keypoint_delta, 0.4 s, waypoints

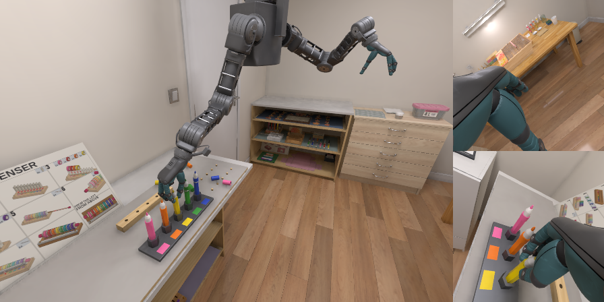R -184 447 569, 2 100 -2, -73 0 -68, 11, tips 15 34 124, 25 59 126, 5 61 125, -10 42 56. L 723 93 1054, 0 100 0, -81 0 58, 96, tips 15 12 123, 21 -106 124, 4 -106 125, -13 -107 122. Base. Camera 570, -1 43 90, 100 1 0

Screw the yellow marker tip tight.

R501500499493501493504501513t505528487i497484493m500485493r500500500 L500500500500500500500500500 B500500500
